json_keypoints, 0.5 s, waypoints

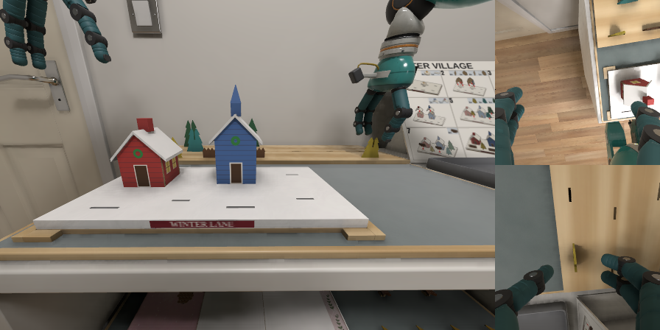R 632 -196 82, 7 2 -100, 98 20 8, 57, tips 0 -38 145, 12 37 146, -12 37 146. L 423 366 211, 0 0 -100, 0 -100 0, 126, tips 0 75 145, 12 -74 147, -12 -74 147. Base. Head 11 17. Camera 183 19 122, 94 19 -29, 20 -98 0
{"right": {"points": [622.8, -197.7, 201.6, 594.0, -203.4, 79.0, 669.6, -187.8, 84.9], "thumb": [0.0, -37.9, 145.4], "index": [11.5, 36.6, 146.5], "middle": [-11.5, 36.5, 146.5]}, "left": {"points": [423.4, 365.1, 330.5, 422.8, 292.5, 210.3, 422.8, 438.6, 210.8], "thumb": [0.0, 75.1, 145.4], "index": [11.5, -74.1, 146.5], "middle": [-11.5, -74.1, 146.5]}, "base": [0.0, 0.0, 0.000], "head": [0.200, 0.299]}

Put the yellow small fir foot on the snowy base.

{"right": {"points": [622.0, -198.1, 167.6, 609.7, -200.6, 46.3, 652.1, -191.8, 49.6], "thumb": [0.0, -14.5, 141.5], "index": [11.5, 16.4, 143.5], "middle": [-11.5, 16.4, 143.5]}, "left": {"points": [423.4, 365.0, 330.6, 422.9, 292.4, 210.3, 422.8, 438.5, 210.8]}, "base": [0.1, 0.0, 0.000]}
